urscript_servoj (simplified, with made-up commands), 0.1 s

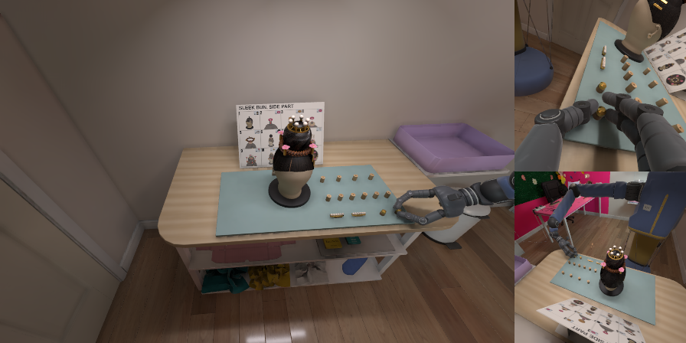R joints 92 70 -114 89 -43 55 94, 713 -426 39, -4 85 -53, 88 28 38, 7, tips 0 -14 177, 15 12 178, -15 18 178. Torso joints 583. Base. Camera 138 8 657, 74 15 -66, 20 -98 -1
servoj([1.6004, 1.2130, -1.9869, 1.5496, -0.7458, 0.9648, 1.6319])
rq_move(244)
set_thumb([0.000, -0.014, 0.177])
set_index([0.015, 0.012, 0.178])
set_middle([-0.015, 0.018, 0.178])
set_torso([0.583])
set_base([0.000, 0.000, 0.0000])

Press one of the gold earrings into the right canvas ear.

servoj([1.6011, 1.2139, -1.9870, 1.5502, -0.7466, 0.9650, 1.6316])
rq_move(248)
set_thumb([0.000, -0.013, 0.177])
set_index([0.015, 0.008, 0.178])
set_middle([-0.015, 0.017, 0.178])
